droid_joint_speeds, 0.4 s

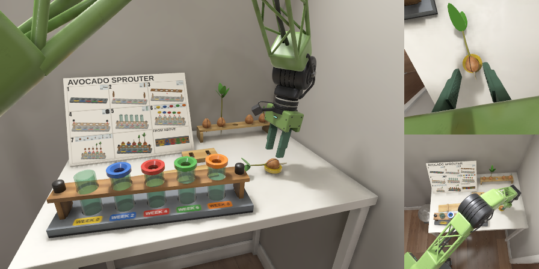R joints 6 51 83 5 51 33, 960 -82 67, -9 8 -99, 68 74 0, 46. Torso joints 680. Base. Camera 310 -217 402, 79 47 -40, 51 -86 -1

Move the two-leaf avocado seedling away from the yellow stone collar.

[-0.01, 0.05, 0.05, -0.01, -0.12, 0.03, 0.59, 0.000, 0.000, 0.000, 0.000]
